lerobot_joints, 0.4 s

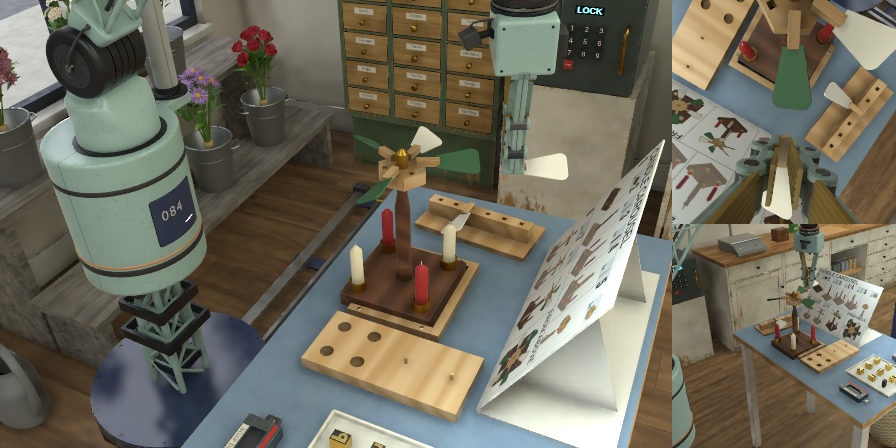R joints -4 36 91 1 53 -21, 850 60 1103, 0 2 -100, -41 91 2, 11. Torso joints 157. Camera 1117 -873 1666, -44 68 -58, 86 50 -7
{"j1.pos": -3.7, "j2.pos": 35.8, "j3.pos": 90.8, "j4.pos": 1.5, "j5.pos": 53.1, "j6.pos": -21.1, "grip.pos": 6, "t1.pos": 156.6}

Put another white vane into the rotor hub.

{"j1.pos": 1.3, "j2.pos": 29.6, "j3.pos": 94.3, "j4.pos": 0.7, "j5.pos": 57.3, "j6.pos": 9.9, "grip.pos": 0, "t1.pos": 156.6}
